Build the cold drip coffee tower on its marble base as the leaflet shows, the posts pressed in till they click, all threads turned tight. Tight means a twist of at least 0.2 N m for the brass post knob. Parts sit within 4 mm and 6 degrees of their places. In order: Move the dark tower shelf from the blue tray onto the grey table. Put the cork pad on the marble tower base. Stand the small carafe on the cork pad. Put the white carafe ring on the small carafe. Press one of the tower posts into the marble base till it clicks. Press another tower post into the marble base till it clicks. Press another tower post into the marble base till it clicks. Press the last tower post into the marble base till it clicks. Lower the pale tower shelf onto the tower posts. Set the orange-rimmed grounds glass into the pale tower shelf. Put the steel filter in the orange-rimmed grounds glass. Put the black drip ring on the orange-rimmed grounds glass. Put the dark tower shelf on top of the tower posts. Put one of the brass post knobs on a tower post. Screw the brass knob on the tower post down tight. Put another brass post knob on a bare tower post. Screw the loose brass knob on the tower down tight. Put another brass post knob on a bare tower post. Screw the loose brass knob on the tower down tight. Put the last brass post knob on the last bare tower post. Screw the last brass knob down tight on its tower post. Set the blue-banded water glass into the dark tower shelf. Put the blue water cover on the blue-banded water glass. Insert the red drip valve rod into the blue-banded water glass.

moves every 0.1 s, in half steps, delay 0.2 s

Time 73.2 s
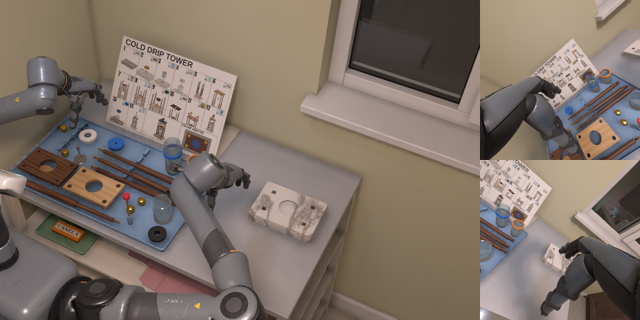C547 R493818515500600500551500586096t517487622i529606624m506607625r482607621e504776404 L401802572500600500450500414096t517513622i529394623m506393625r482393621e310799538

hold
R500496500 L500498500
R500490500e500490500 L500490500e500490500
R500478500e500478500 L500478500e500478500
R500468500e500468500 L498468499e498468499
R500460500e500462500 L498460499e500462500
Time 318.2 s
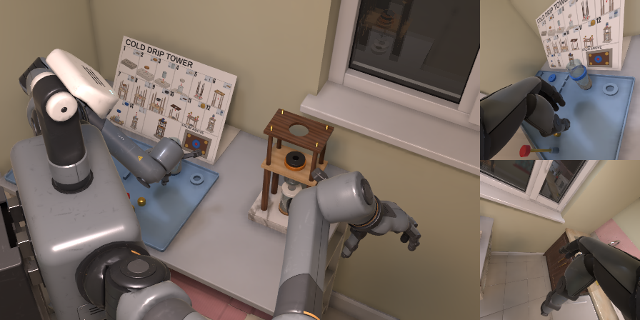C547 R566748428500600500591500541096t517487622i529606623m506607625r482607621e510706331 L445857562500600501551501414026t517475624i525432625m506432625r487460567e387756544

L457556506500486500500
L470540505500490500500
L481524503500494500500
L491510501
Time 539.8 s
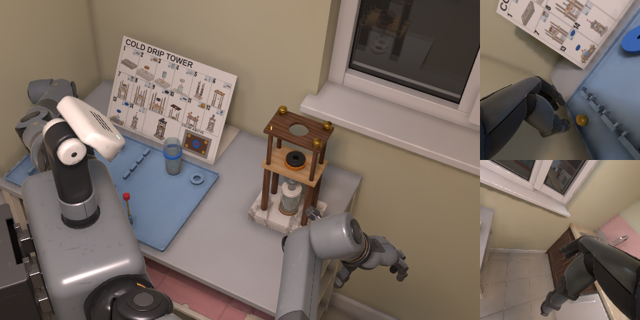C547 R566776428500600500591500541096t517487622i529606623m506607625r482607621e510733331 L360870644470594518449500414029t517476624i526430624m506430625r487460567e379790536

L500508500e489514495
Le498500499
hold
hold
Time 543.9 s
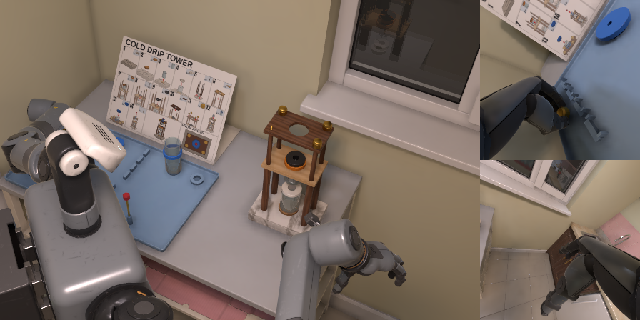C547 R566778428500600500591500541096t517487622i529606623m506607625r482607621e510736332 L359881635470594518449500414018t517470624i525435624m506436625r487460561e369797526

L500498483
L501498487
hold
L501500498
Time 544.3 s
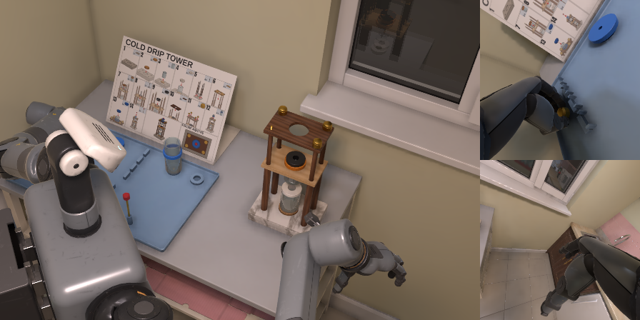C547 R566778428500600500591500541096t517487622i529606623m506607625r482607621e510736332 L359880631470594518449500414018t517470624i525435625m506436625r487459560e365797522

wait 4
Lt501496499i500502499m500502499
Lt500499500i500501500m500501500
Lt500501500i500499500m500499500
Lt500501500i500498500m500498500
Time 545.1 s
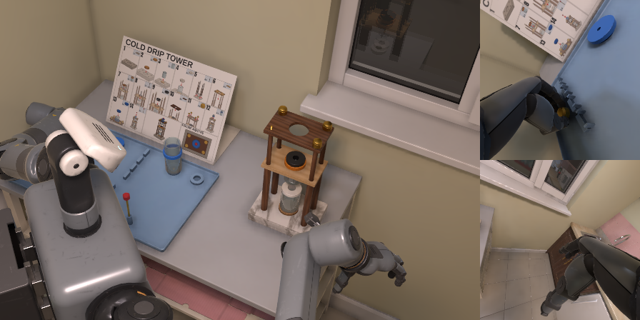C547 R566778428500600500591500541096t517487622i529606623m506607625r482607621e510736332 L359880631470594518449500414018t517470624i525435625m506436624r487459560e365797522

Lt500502500i500498500m500498500
Lt500502500i500497500m500497500
Lt500503500i500497500m500497500
Li500498500r500501503
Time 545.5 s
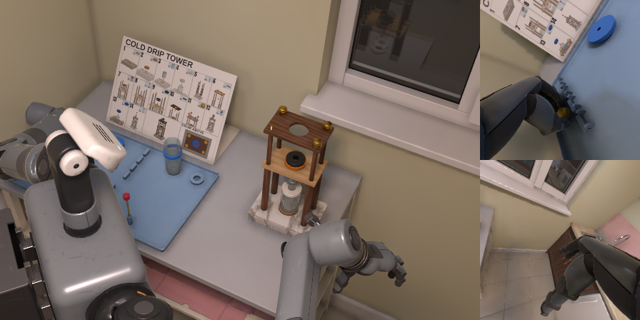C547 R566778428500600500591500541096t517487622i529606623m506607625r482607621e510736332 L359880631470594518449500414022t517472624i525433625m506434625r487459560e365797522

Lr500501505
Lr500501505
Lr500500504
Li500501500
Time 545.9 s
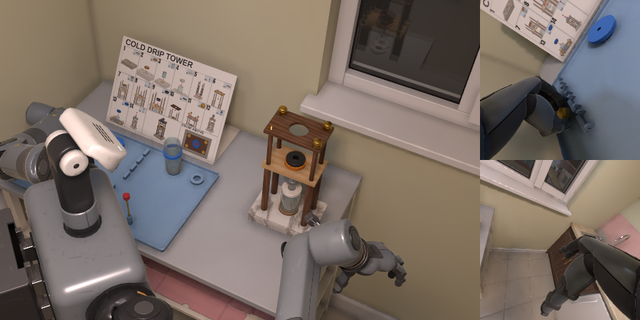C547 R566778428500600500591500541096t517487622i529606623m506607625r482607621e510736332 L359880631470594518449500414026t517474624i526431625m506431625r487460564e365797522

hold
L498500499500498500500r500500501
L498500499499494497500
L500500500497490492500
L499500502496488488500
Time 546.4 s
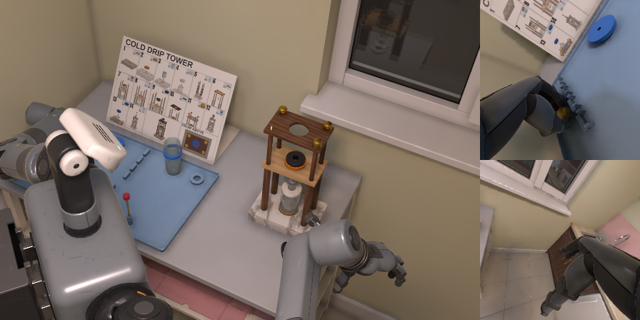C547 R566778428500600500591500541096t517487622i529606623m506607625r482607621e510736332 L359880631470594517451500413026t517475624i525432625m506431625r487460566e365798522

L498500504495484485500
L498500504494482483500
L497500503494480483500
L498500504494480483500
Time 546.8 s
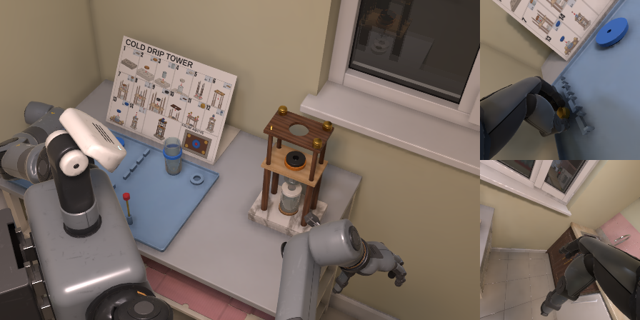C547 R566778428500600500591500541096t517487622i529606623m506607625r482607621e510736332 L359881631479597510461502408026t517475624i525432625m506431625r487460567e367798523

L498500504492478482500
L497500503492480482500
L497502503495482485500
L497502501496486488500
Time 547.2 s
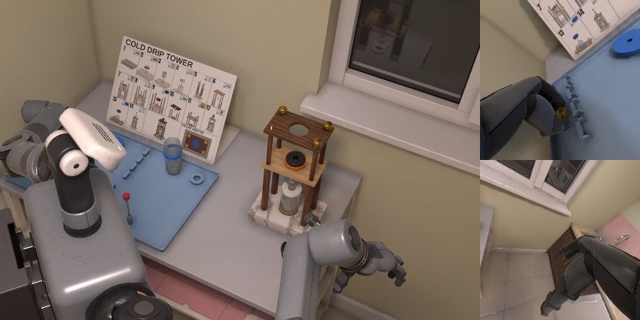C547 R566778428500600500591500541096t517487622i529606623m506607625r482607621e510736332 L359881631490599504475501403026t517475624i525432625m506431625r487460567e370798526

L498500499497490492500
L498500499498494495500
L500500500
hold
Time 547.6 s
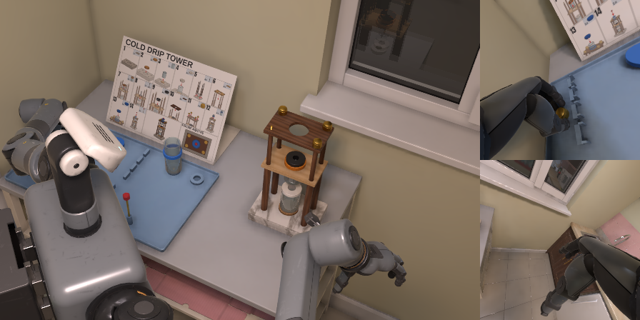C547 R566778428500600500591500541096t517487622i529606623m506607625r482607621e510736332 L359881631498600501484500401026t517475624i525432625m506431625r487460567e372798527

hold
Lt500497500i500503500m500503500
Lt500494500i499506500m500505500
Lm500505500
Lt500495500i499506500m500505500
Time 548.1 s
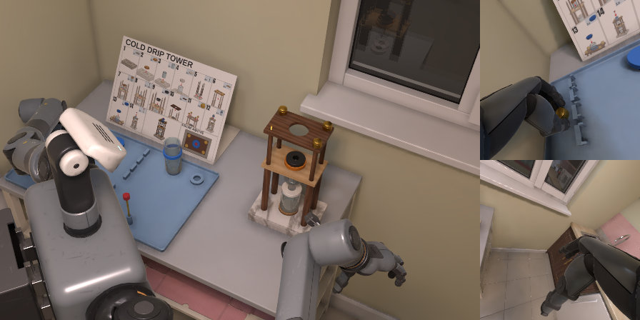C547 R566778428500600500591500541096t517487622i529606623m506607625r482607621e510736332 L359881631499600500485500401024t517473624i525433625m506433625r487460567e372798528

Lt500500499i500501500m500505500
Lt501497499i500503499m500501499
Lt501492498i500505498m500502499r500500499
Lt501486497i499507498m500503498r500500497
L500498500t501485496i499507498m500505498
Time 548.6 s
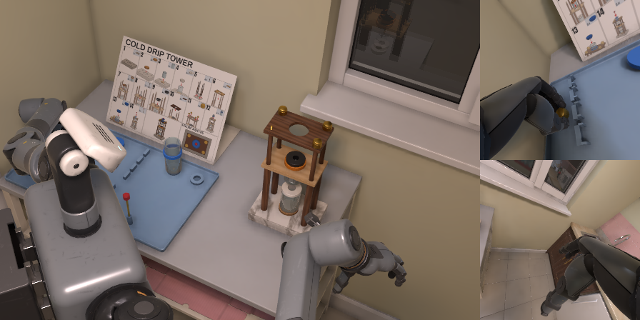C547 R566778428500600500591500541096t517487622i529606623m506607625r482607621e510736332 L359881631499600500485500401018t516472624i525436625m506438625r487460567e372798528

L500494500r500500497
L500490500i499508498r500500497
L500482500t502488497r500500497
L501472498
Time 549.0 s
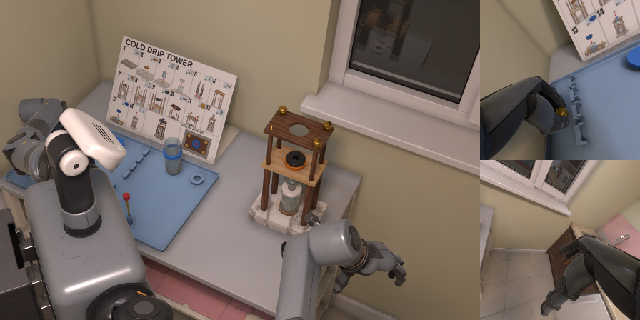C547 R566778428500600500591500541096t517487622i529606623m506607625r482607621e510736332 L359880631499600500485500401016t516470623i525436625m506437624r487460563e371798527

L504468495r500500497
L509468495
L513474495
L516478492r500499498
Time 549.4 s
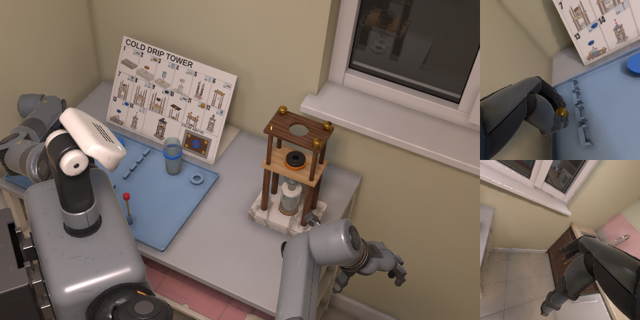C547 R566778428500600500591500541096t517487622i529606623m506607625r482607621e510736332 L360875631499600500485500401016t516470624i525436625m506437624r487460560e366796524

L512486492
L508490497
Lr500499499
L503498499
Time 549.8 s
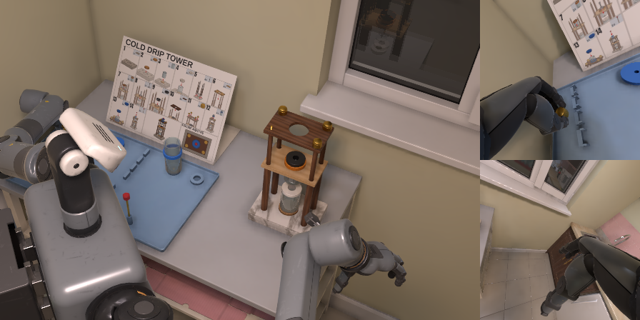C547 R566778428500600500591500541096t517487622i529606623m506607625r482607621e510736332 L363871629499600500485500401016t516470624i525436625m506437624r487459557e362795521

hold
hold
hold
R501494498e500494500 L498494499e497488501
R500484500e500484500 L500482500e497478501
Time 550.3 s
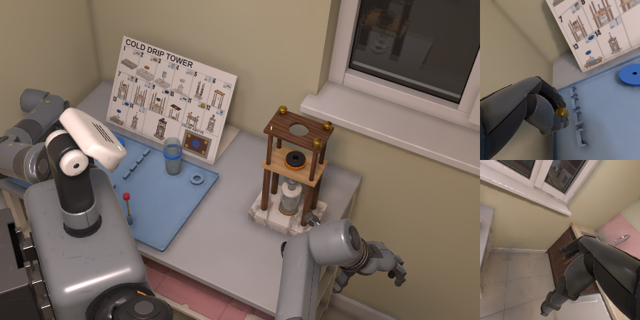C547 R566778428500600500591500541096t517487622i529606623m506607625r482607621e510736332 L363871629499600500485500401016t516470624i525436625m506437624r487458557e362795520

R498472499e500472500 L500470500e499468502
R498462499e500462500 L500460500e500460500
R501452498e500456500 L498452499e496456498
R501450498e500458500 L498450499e494456498
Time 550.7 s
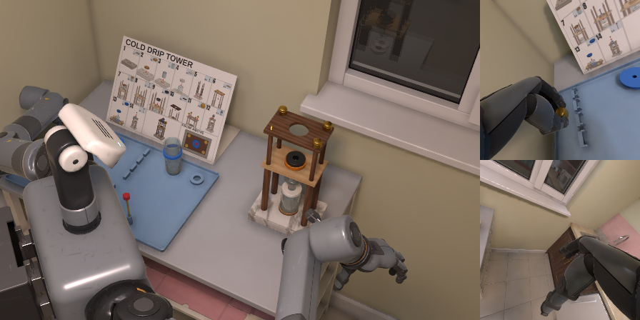C547 R566773428500600500591500541096t517487622i529606623m506607625r482607621e510731331 L363866629499600500485500401016t516470624i525436625m506437624r487458557e362788521

R500456500e500462500 L500454500e496460498
R500464500e500464500 L502460501e500464500
R500464500e500462500 L502462501e500462500
R500464500e500462500 L500464500e500462500
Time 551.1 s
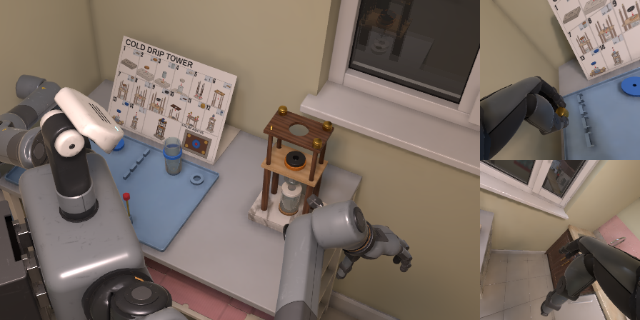C547 R566763428500600500591500541096t517487622i529606623m506607625r482607621e510722332 L363856629499600500485500401016t516470624i525436625m506437624r487458557e361779520

R500464500e500464500 L500464500e500464500
R501464498e500466500 L501464498e501466498
R501462498e500464500 L501460498e501462498
R500460500e500460500 L500458500e500458500
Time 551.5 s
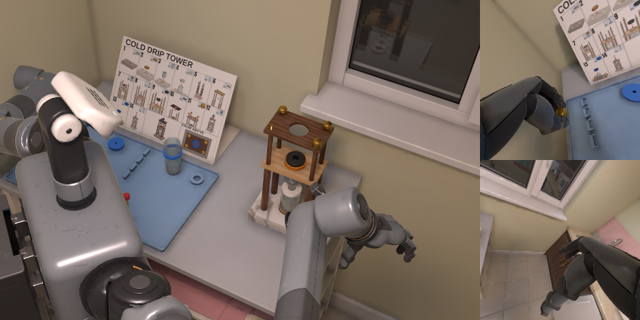C547 R566754428500600500591500541096t517487622i529606623m506607625r482607621e510714332 L363847629499600500485500401016t516470624i525436625m506437624r487458557e361771520

R500460500e500460500 L500460500t503488497i499509497r500499500e500460500
R498462499e500460500 L500462500e500462500
R498462499e500460500 L500462500e500462500
R500462500e500462500 L500462500e500462500
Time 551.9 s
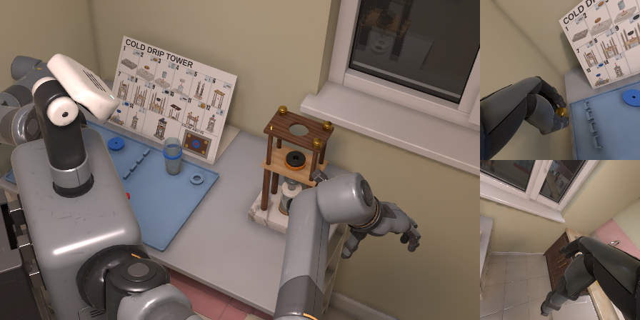C547 R566745428500600500591500541096t517487622i529606623m506607625r482607621e510705332 L363838629499600500485500401016t517470624i525437625m506438624r486457557e361762520

R501464498e500464500 L500462500e500462500
R501464498e500464500 L500462500e500462500
R500464500e500464500 L500464500e502464501
R500472500e500464500 L501472498e504466502
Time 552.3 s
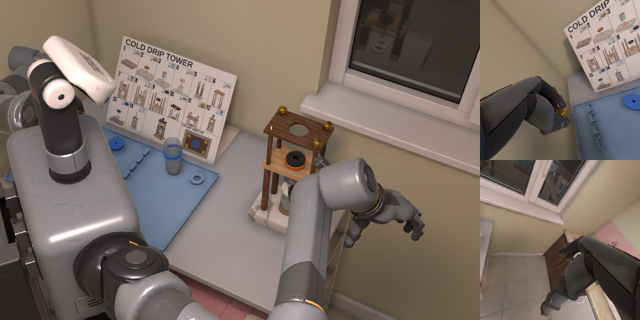C547 R566738428500600500591500541096t517487622i529606623m506607625r482607621e510697332 L363831629499600500485500401016t517470624i525437625m506438624r486457557e361754520

R500484500e501474498 L501482498e506476502
L500494500
hold
hold
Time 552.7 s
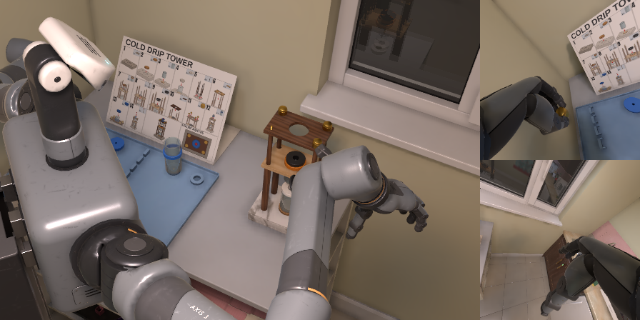C547 R566733428500600500591500541096t517487622i529606623m506607625r482607621e510692331 L363826629499600500485500401016t517470624i525437625m506438624r486457557e362749521

hold
hold
L509496495
L522492489
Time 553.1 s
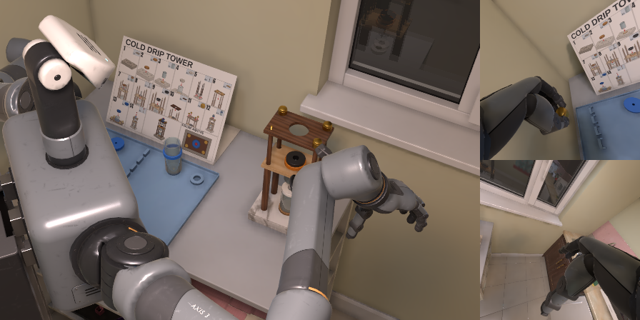C547 R566733428500600500591500541096t517487622i529606623m506607625r482607621e510692331 L363826629499600500485500401016t517470624i525437625m506438624r486457557e362749521

L538490481499502502500
L554486473500504500500
L573480465500504500500
L586478459500506500500t501487497
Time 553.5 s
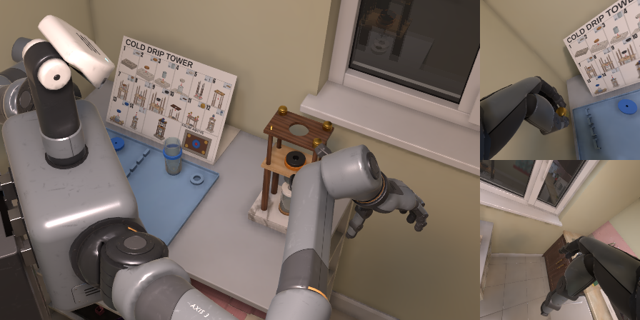C547 R566733428500600500591500541096t517487622i529606623m506607625r482607621e510692332 L373824625499600500483500401016t517470624i525437625m506438624r486457557e359750516

L591478457500506500500
L592478455500506500500
L594478456500506500500
L591478457498506499500
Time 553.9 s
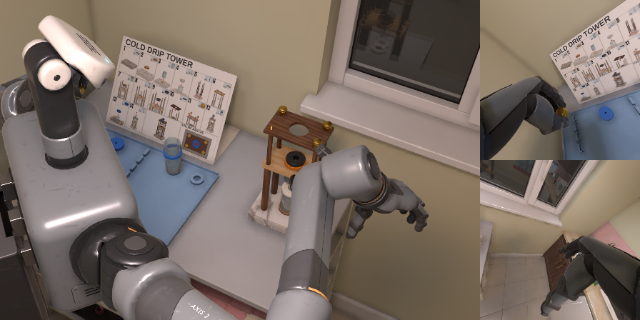C547 R566733428500600500591500541096t517487622i529606623m506607625r482607621e510692332 L390819616498600501479500402016t516470624i525437625m506438624r486457557e357753509

L592478460498508499500
L593478458500508500500
L591478457501506498500
L591478457499506497500
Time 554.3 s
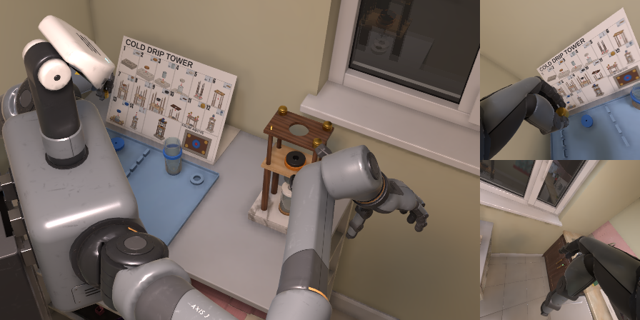C547 R566733428500600500591500541096t517487622i529606623m506607625r482607621e510692332 L413814606498600501473501404016t516470624i525437625m506438624r486457557e358756507

L590476459498506499500
L591476457500506500500
L590476459500506500500e520512519
L590474459498506499500
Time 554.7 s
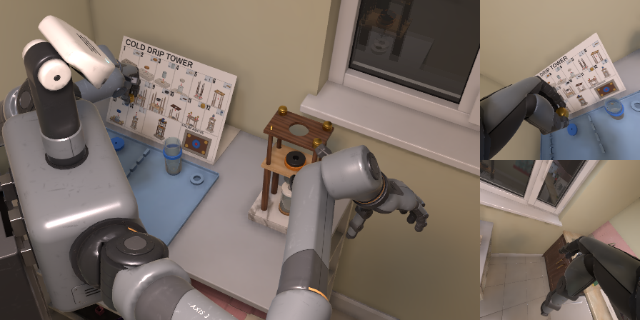C547 R566733428500600500591500541096t517487622i529606623m506607625r482607621e510692331 L431810598499600501470501405016t516470624i525437625m506438624r486457557e362760507

L590472459498508499500
L591472457500508500500
L589472456500506500500
L588474458500506500500
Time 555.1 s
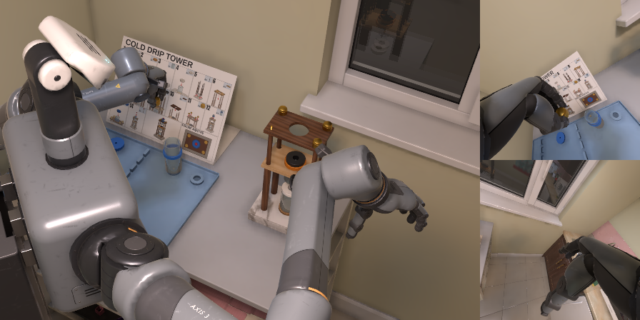C547 R566733428500600500591500541096t517487622i529606623m506607625r482607621e510692332 L453804587499600501465500406016t516470624i525437625m506438624r486457557e368763513

L590474459500506500500
L588472458498506499500
L588472458498506499500
L588474458498508499500
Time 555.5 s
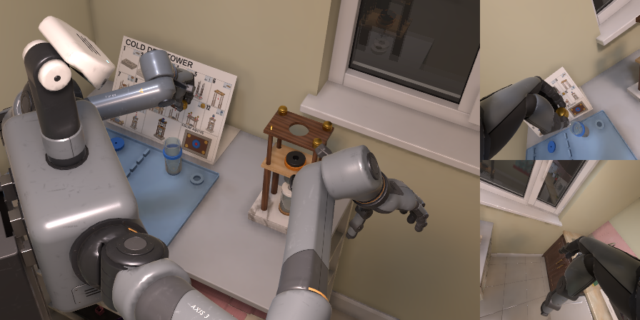C547 R566733428500600500591500541096t517487622i529606623m506607625r482607621e510692332 L473798578499600501461500408016t516470624i525437625m506438624r486457557e380767520

L591474457500508500500e568504534
L591472457500506500500
L588472458500506500500
L588474458498506499500
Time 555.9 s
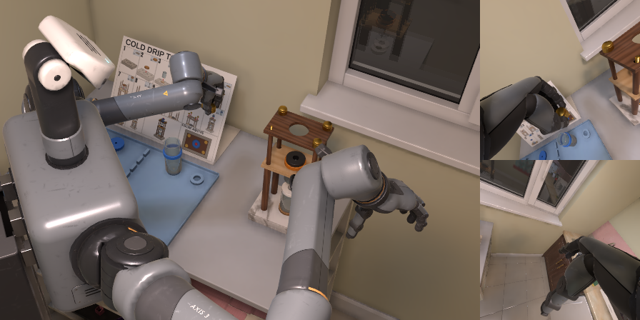C547 R566733428500600500591500541096t517487622i529606623m506607625r482607621e510692331 L493792569499600501456500410016t516470624i525437625m506438624r486457557e395769527

L591472457498506499500
L588474458500506500500
L583478460501508498500
L576484462
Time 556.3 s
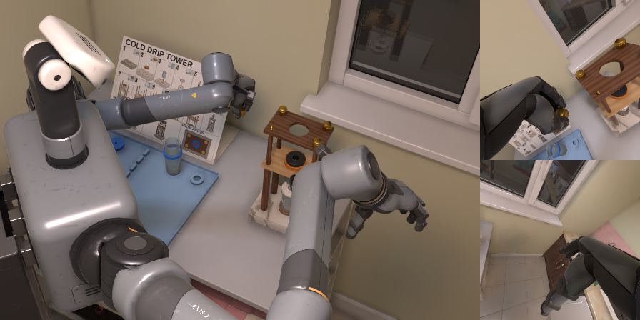C547 R566733428500600500591500541096t517487622i529606623m506607625r482607621e510692331 L510787561498600500453500412016t516470624i525437625m506438624r486457557e414769530

L560494468498504499500
L543504479500504500500
L524510488501504498500
L509512495
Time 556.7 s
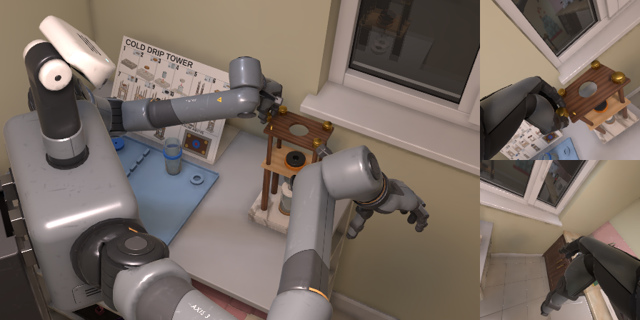C547 R566733428500600500591500541096t517487622i529606623m506607625r482607621e510692331 L524786554499600501450500414016t516470624i525437625m506438624r486457557e426768529

L501508498
hold
L500498500500500500500
hold
